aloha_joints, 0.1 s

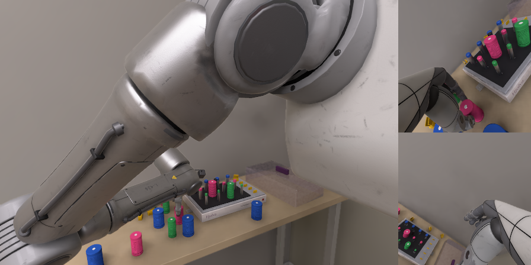R joints 91 72 -46 122 -95 99 -111, 485 -179 530, 0 0 -100, 100 0 0, 104, tips 9 -10 133, 25 112 135, 7 113 135, -11 113 131. L joints 24 45 -58 117 13 -65 56, 543 157 57, 0 0 -100, -95 30 0, 16, tips 15 -28 134, 17 -75 135, 7 -47 80, -11 -44 71. Torso joints 826. Base. Camera -109 379 466, 88 -42 -21, -43 -90 -2
[0.422, 0.777, -1.018, 2.050, 0.224, -1.140, 0.974, 0.16, 0.015, -0.028, 0.134, 0.017, -0.075, 0.135, 0.007, -0.047, 0.080, -0.011, -0.044, 0.071, 1.580, 1.257, -0.807, 2.123, -1.658, 1.720, -1.941, 1.00, 0.009, -0.010, 0.133, 0.025, 0.112, 0.135, 0.007, 0.113, 0.135, -0.011, 0.113, 0.131, 0.826, 0.000, 0.000, 0.000]

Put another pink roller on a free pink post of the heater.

[0.420, 0.777, -1.018, 2.048, 0.222, -1.137, 0.974, 0.11, 0.015, -0.031, 0.133, 0.017, -0.072, 0.135, 0.007, -0.047, 0.079, -0.011, -0.044, 0.072, 1.580, 1.257, -0.807, 2.122, -1.658, 1.720, -1.941, 1.00, 0.009, -0.010, 0.133, 0.025, 0.112, 0.135, 0.007, 0.113, 0.135, -0.011, 0.113, 0.131, 0.826, 0.000, 0.000, 0.000]
